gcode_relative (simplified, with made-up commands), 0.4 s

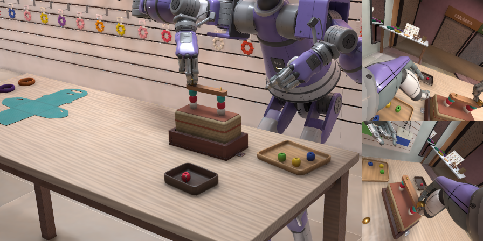R 540 6 204, -1 0 -100, 80 61 -1, 14, tips 15 32 124, 24 62 125, 6 62 125, -10 42 57. L 512 260 226, 30 -76 -57, -93 -37 0, 22, tips 15 -21 124, 15 -73 125, 6 -43 74, -10 -40 66. Base. Camera 1856 1077 736, -71 -60 -36, -63 77 -5

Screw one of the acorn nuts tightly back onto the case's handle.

T1 G91 G1 X-0.4 Y0.7 Z-0.5 A0.1 B0.0 C-47.1 S0.2
T1 M100 (thumb) 1.1 -0.3 0.8
T1 M100 (middle) 0.1 -1.1 -0.2
T1 M100 (ring) 0.0 1.0 -0.9
